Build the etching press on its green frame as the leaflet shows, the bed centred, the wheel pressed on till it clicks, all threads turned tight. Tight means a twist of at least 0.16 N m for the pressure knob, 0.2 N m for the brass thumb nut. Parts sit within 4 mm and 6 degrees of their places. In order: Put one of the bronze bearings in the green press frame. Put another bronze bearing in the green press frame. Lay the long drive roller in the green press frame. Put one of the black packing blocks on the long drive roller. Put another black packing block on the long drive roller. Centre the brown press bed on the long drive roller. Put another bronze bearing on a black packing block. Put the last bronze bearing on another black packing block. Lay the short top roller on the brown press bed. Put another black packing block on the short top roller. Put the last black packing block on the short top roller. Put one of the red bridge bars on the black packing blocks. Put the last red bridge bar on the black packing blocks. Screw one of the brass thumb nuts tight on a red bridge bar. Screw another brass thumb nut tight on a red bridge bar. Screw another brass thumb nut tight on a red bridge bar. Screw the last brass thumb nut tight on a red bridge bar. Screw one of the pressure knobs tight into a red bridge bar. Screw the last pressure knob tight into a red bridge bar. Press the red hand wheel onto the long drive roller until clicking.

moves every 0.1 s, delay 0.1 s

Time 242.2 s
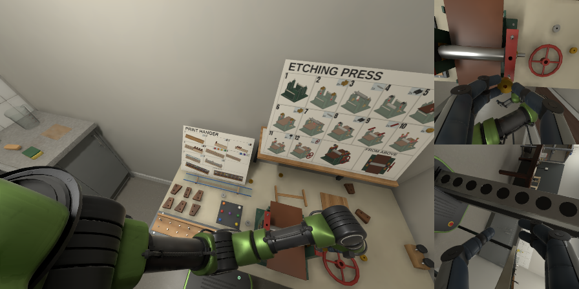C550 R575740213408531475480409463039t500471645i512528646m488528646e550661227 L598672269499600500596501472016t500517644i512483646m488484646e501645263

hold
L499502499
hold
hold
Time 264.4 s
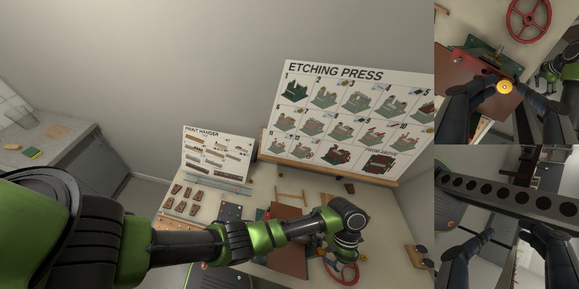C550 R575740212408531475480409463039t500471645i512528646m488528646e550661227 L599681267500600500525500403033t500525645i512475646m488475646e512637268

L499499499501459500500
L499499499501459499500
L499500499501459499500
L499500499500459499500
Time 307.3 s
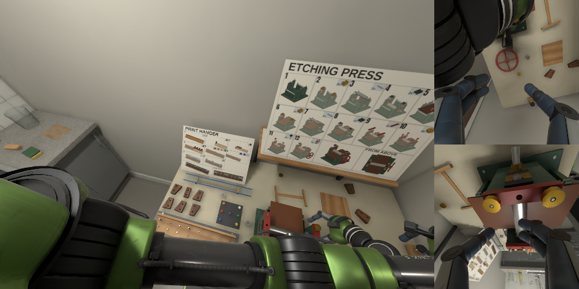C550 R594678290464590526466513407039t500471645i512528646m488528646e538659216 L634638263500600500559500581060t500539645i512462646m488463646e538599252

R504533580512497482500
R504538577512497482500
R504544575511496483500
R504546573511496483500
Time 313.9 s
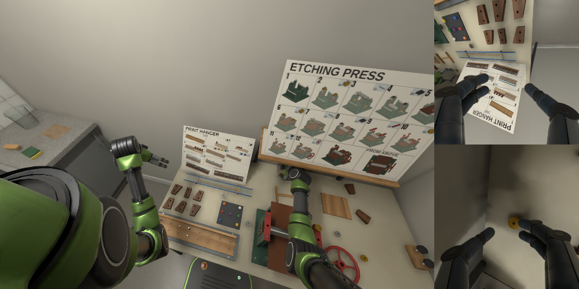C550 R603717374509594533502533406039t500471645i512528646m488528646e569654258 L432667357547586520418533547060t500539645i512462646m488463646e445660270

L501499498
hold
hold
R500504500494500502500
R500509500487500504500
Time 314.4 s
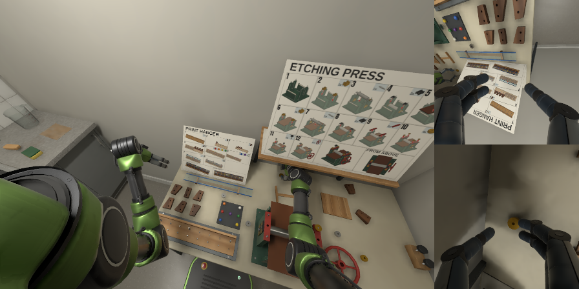C550 R603717373509594533502533406039t500471645i512528646m488528646e569655258 L432667357547586520418533547060t500539645i512462646m488463646e445660269

R501515501480500505500
R501519502477500506500
R501519502478500505500
R501516500482500505500
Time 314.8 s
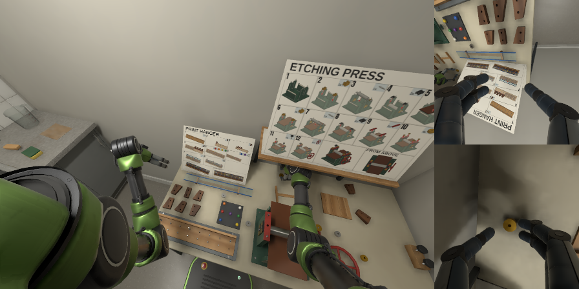C550 R603722374504599516501516401039t500471645i512528646m488528646e572650268 L432667357547586520418533547060t500539645i512462646m488463646e445660270

R500510499489500503500
R500504498
hold
hold
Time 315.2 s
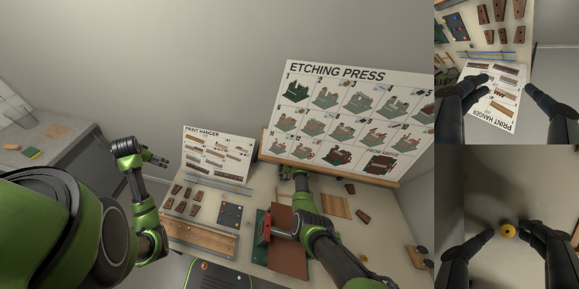C551 R603726373500600500500500400039t500471645i512528646m488528646e576643277 L432667357547586520418533547060t500539645i512462646m488463646e445660269

hold
hold
R500499499500501500500t500507500i500492500m500492500
R500499499t500511500i500489500m500488500
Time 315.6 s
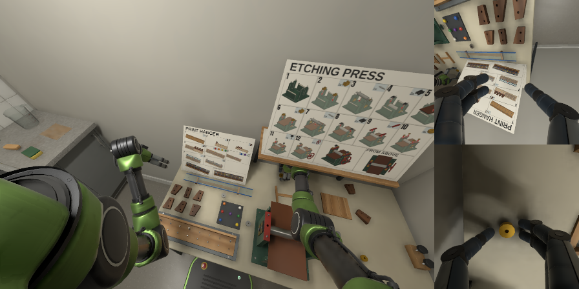C550 R603726373500600500500500400039t500471645i512528646m488528646e576643278 L432667357547586520418533547060t500539645i512462646m488463646e445660269

Rt500511500i500488500m500488500
R500499499500500500500t500501500i500499500m500499500
Rt500505498i500496498m500496498
Rt500511496i500492497m500492497
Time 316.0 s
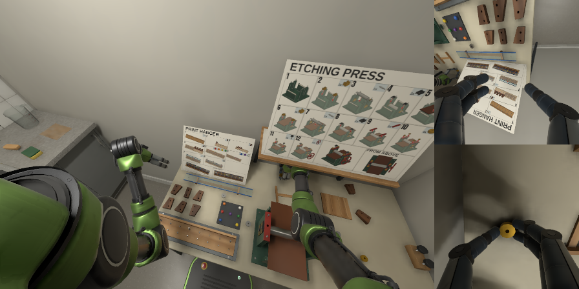C550 R603726373500600500500500400020t500480645i512518647m488518647e576643278 L432667357547586520418533547060t500539645i512462646m488463646e445660269

Rt500514494i500489496m500489496
R500498498501499500500t500512496
R499496497505499499500i500490497m500490497
R498494493510499497500i500489497
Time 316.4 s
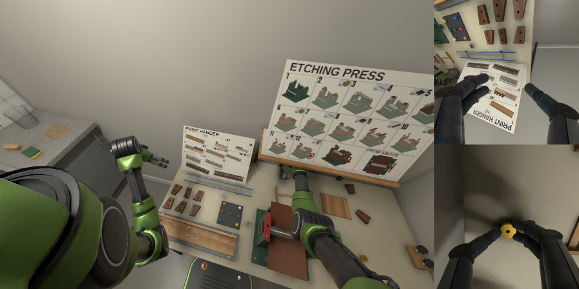C551 R603726373500600500500500400016t500483644i512517646m488516646e576643278 L432667357547586520418533547060t500539645i512462646m488463646e445660269

R494493488513498497500
R487491483514496498500
R475489481517491498500
R463486480520485497500
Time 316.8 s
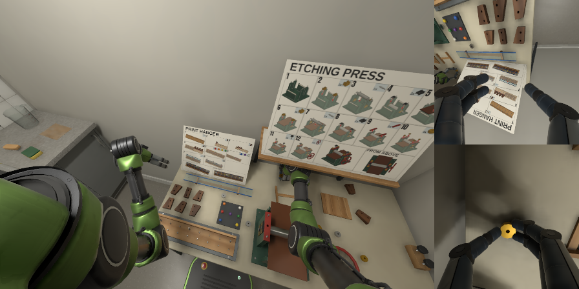C551 R601724371502599512503512401016t500483644i512516646m488516646e572650267 L432667357547586520418533547060t500539645i512462646m488463646e445660269

R451478479518478495500
R443469479513474493500
R437462480504470492500
R432461480497467491500
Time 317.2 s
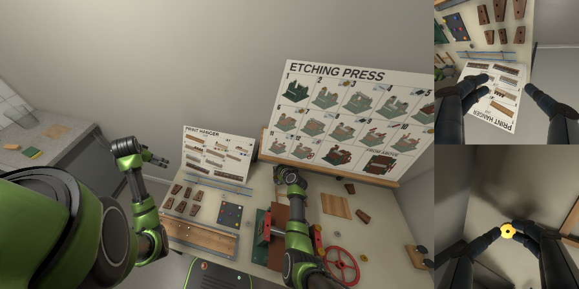C550 R588718365503595531523530407016t500483644i512516646m488516646e565658250 L432667357547586520418533547060t500539645i512462646m488463646e445660269

R429464482493464490500
R426469482492462489500
R424471482491460490500
R423473481490459491500
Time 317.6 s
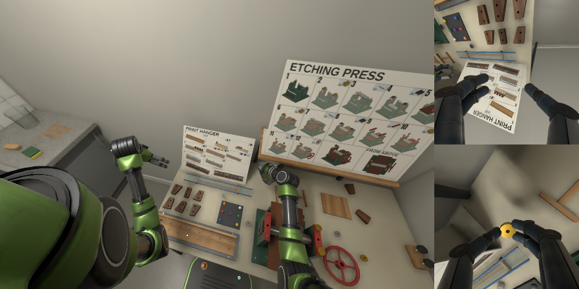C550 R565707360502596528559522422016t500483644i512516646m488516646e561659245 L432667357547586520418533547060t500539645i512462646m488463646e445660270

R423472482489459492500
R423472482489458493500
R422472483489458494500
R423472484489457495500
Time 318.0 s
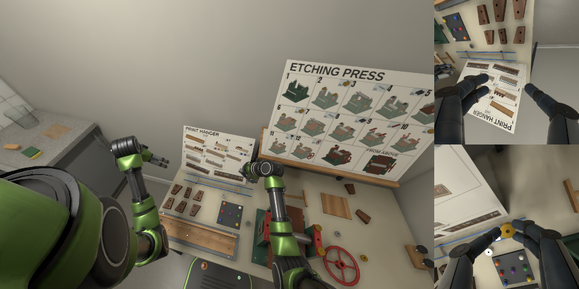C550 R540698354502598519589507455016t500483644i512516646m488516646e557658250 L432667357547586520418533547060t500539645i512462646m488463646e445660270

R426473484489459496500
R432474485490462497500
R445478487491470499500
R460483490494478500500
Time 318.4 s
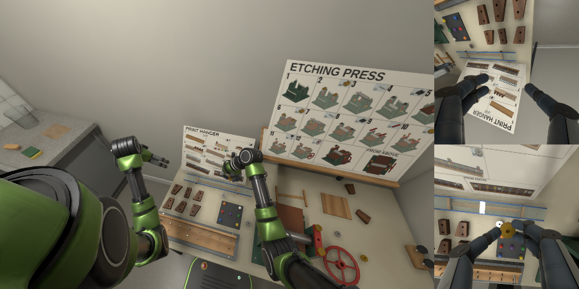C550 R516690348501600508600499499016t500483644i512516646m488516646e550654261 L432667357547586520418533547060t500539645i512462646m488463646e445660269

R477490493496487500500
hold
hold
hold
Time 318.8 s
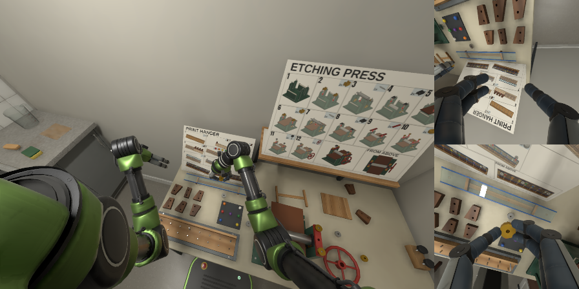C550 R506686346501600503598498519016t500483644i512516646m488516646e546651267 L432667357547586520418533547060t500539645i512462646m488463646e446660269

R501499499
hold
hold
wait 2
R502499498
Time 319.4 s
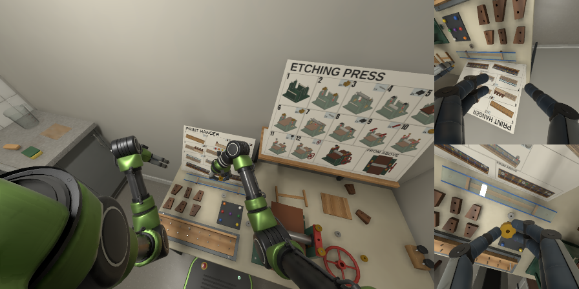C550 R506686346501600502598499520016t500483644i512516646m488516646e546651267 L432667357547586520418533547060t500539645i512462646m488463646e446660269

hold
hold
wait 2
R500494499e500494501 L501494499e500495501
R500486499e500486501 L501486499e500487501
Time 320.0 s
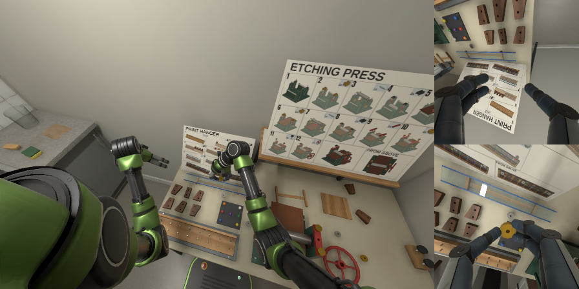C550 R506685346501600502598499520016t500483644i512516646m488516646e546651267 L432667357547586520418533547060t500539645i512462646m488463646e446660269

R500476499e500478502 L501476499e500478501
R501470499e500473502 L501469498e499473502
R501467498e500471502 L501467498e499472503
R501470498e500472501 L501469498e499472502
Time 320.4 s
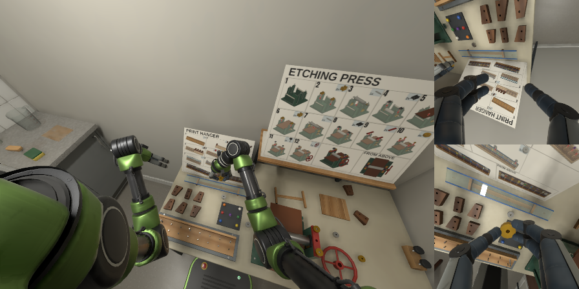C551 R506685346501600502598499520016t500483644i512516646m488516646e546651267 L432666357547586520418533547060t500539645i512462646m488463646e445660270

R501476499e500473500 L501476499e501473499
hold
R501494499
hold
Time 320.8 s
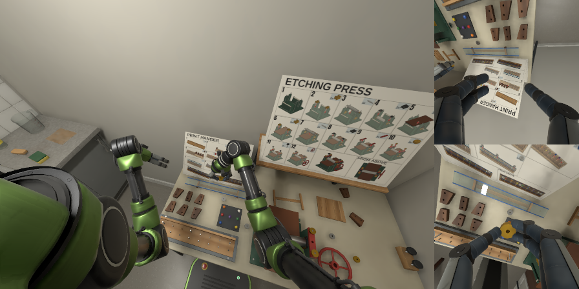C550 R506685346501600503598499520016t500483644i512516646m488516646e546651267 L432666357547586520418533547060t500539645i512462646m488463646e446660270

hold
hold
B499497500
B497490500
B493481500
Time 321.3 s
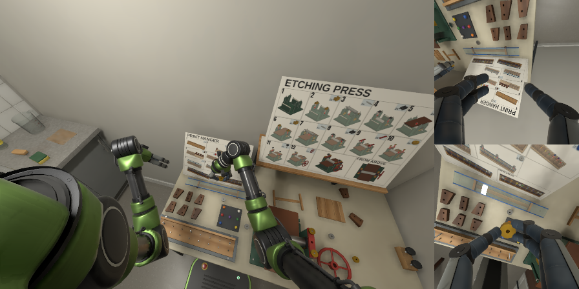C551 R506686346501600502598499520016t500483644i512516646m488516646e546651267 L432667357547586520418534547060t500539645i512462646m488463646e446660269

B489471500
Rt500511496i500489495 B486461500
L504497495 B484452500
B481445500
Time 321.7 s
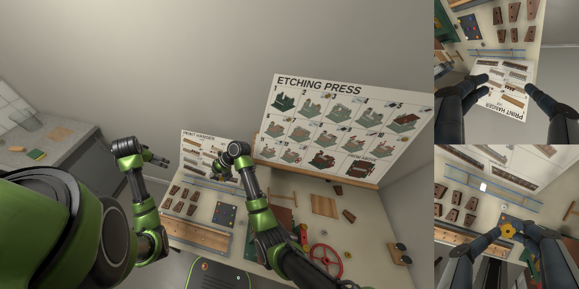C551 R507686345501600502598498520016t500483644i512516646m488516646e548651265 L434667356547586520418534547060t500539645i512462646m488463646e448660268

B479440499
B478437499
B478435500
B477433500
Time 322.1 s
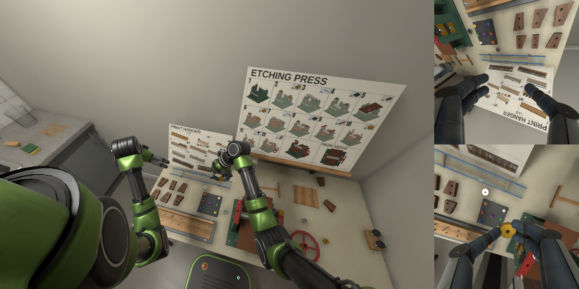C550 R506685346501600503598499520016t500483644i512516645m488516646e546651267 L433667357547586520418533547060t500539645i512462646m488463646e446660269

B477434500
B478436499
B479441500
B481446500
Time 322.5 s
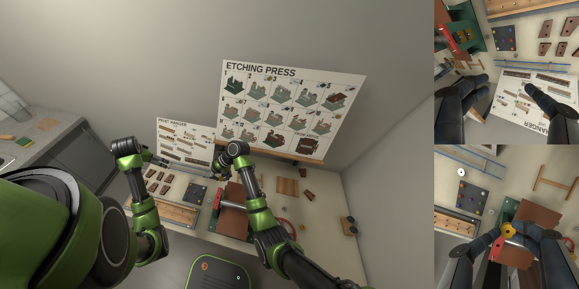C550 R506685346501600503598499520016t500483644i512516645m488516646e545651267 L432667357547586520418533547060t500539645i512462646m488463646e445660269

B484453500
B487461499
B490470500
B493480500
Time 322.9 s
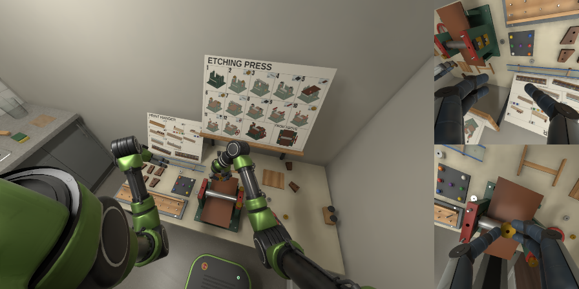C550 R505685346501600503598499520016t500483644i512516645m488516646e544651268 L432666358547586521418533547060t500539645i512462646m488463646e444660270

B496490500
hold
hold
hold
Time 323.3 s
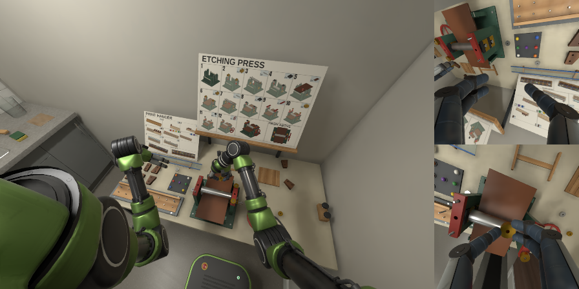C550 R505685346501600503598499520016t500483644i512516645m488516646e544651268 L432667358547586520418533547060t500539645i512462646m488463646e444660270

hold
hold
hold
hold
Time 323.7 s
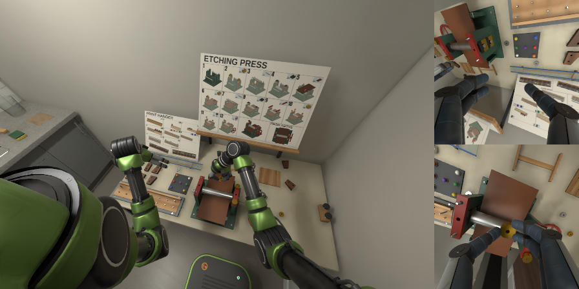C551 R506686346501600502598499520016t500483644i512516645m488516646e546651267 L433667357547586520418534547060t500539645i512462646m488463646e446660269

hold
hold
R491499501500494500500
R481498503500488500500
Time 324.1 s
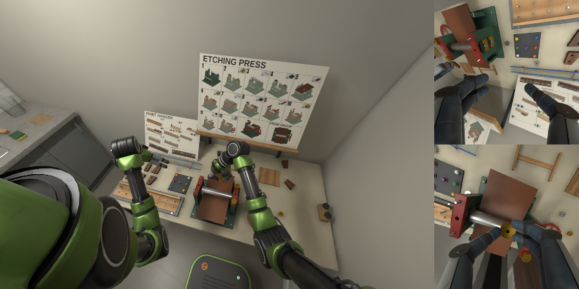C550 R506685346501600502598499520016t500483644i512516645m488516646e546651267 L432667357547586520418533547060t500539645i512462646m488463646e445660269

R465496507499478500500
R453495511499471500500
R446496512499467500500
R446497512499467500500
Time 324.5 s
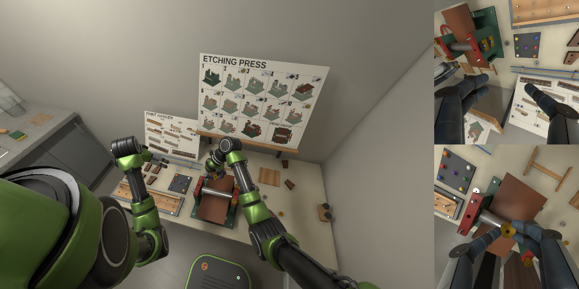C550 R497685348501600502592499538016t500483644i512516645m488516646e540646274 L432667357547586520418533547060t500539645i512462646m488463646e445660269

R455501508499472500500
R468504505499478501500
R482509502499487501500
R492511500500493501500
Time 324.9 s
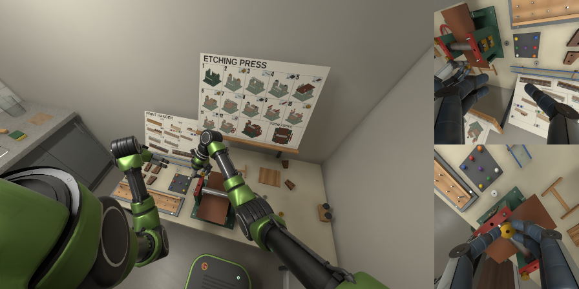C551 R481685352501600500574499567016t500483644i512516645m488516646e531635284 L432667357547586520418533547060t500539645i512462646m488463646e446660269

R497509499
hold
hold
hold
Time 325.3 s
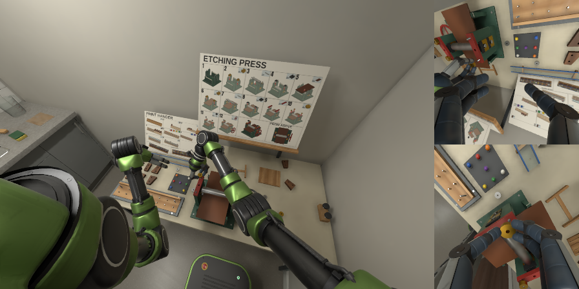C550 R479689352500600500570500571016t500483644i512516645m488516646e528633286 L432667357547586520418533547060t500539645i512462646m488463646e446660269

hold
hold
hold
hold
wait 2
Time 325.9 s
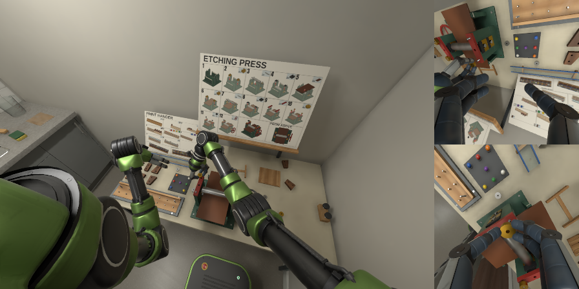C551 R478689352500600500570500571016t500483644i512516645m488516646e529633286 L432667357547586520418533547060t500539645i512462646m488463646e446660269

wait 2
R502504500500500499500
R503509502499500498500
R503512502
R502511502
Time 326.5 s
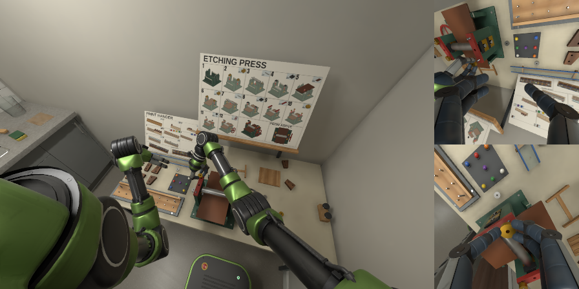C550 R479691353501600500570499571016t500483644i512516645m488516646e528632287 L432667357547586520418533547060t500539645i512462646m488463646e446660269

R501510500
R501508499
hold
hold
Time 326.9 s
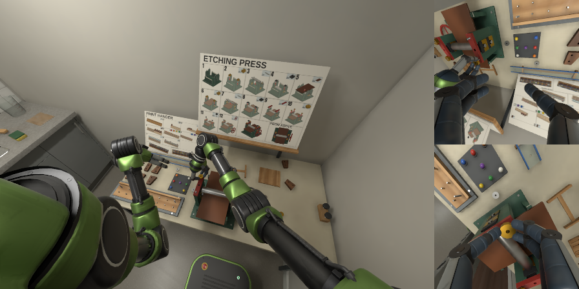C551 R479694353502600499570499571016t500483644i512516645m488516646e528630288 L432667357547586520418533547060t500539645i512462646m488463646e446660269

hold
hold
R501502498
R501505498500502500500
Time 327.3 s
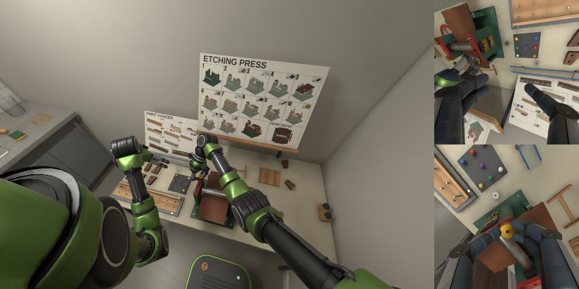C550 R479695353502600499570499571016t500483644i512516645m488516646e528630288 L432667357547586520418533547060t500539645i512462646m488463646e446660269

R501505498500507500500
R501502499500514500500
R501501499500524500500i500490497m500490496
R501501499500531500500
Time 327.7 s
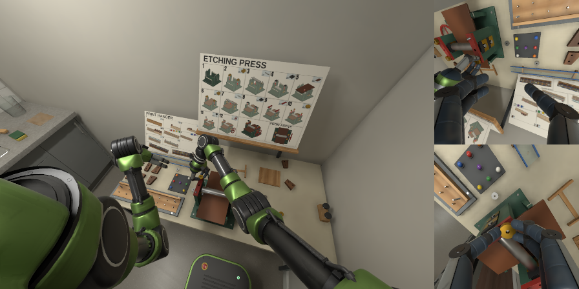C550 R479696353502600499576499565016t500483644i512516645m488516646e528631288 L432667357547586520418533547060t500539645i512462646m488463646e446660269

R500501499500534500500
R500501499500533500500
R501501499500524500500
hold
